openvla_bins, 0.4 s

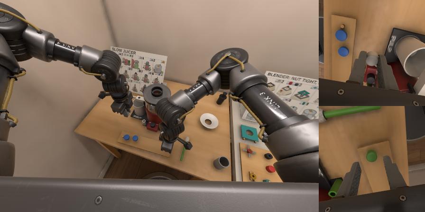R 45 204 597, 0 60 80, -31 76 -57, 40. L -172 37 615, 0 60 80, 32 -76 57, 20. Base. Head 1 53. Camera 667, 0 -60 -80

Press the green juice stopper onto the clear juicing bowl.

128 141 145 128 128 128 22 128 128 128 128 128 128 21 128 128 128 128 128
